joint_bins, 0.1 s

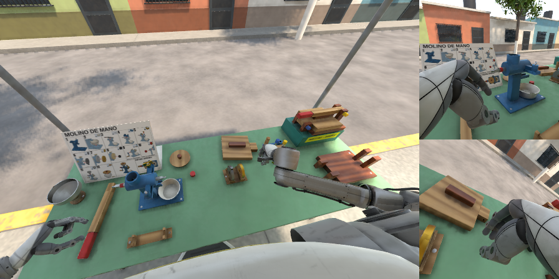R joints 2 64 -42 128 5 -70 85, 472 -373 125, 5 1 -100, 94 -34 4, 22, tips 15 32 134, 25 70 136, 7 70 135, -11 44 71. L joints -41 44 25 119 117 -51 -34, 305 423 162, 17 -67 -72, -93 13 -34, 20, tips 14 -25 134, 17 -76 135, 7 -47 80, -10 -43 71. Torso joints 822. Base. Head -12 49. Camera 128 -15 758, 64 -13 -75, -20 -98 0

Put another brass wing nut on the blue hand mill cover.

127 131 130 119 132 131 134 54 128 128 128 128 128 128 128 128 128 128 128 128 128 128 128 129 128 128 129 49 128 128 128 128 128 128 128 128 128 128 128 128 127 128 128 128 128 128
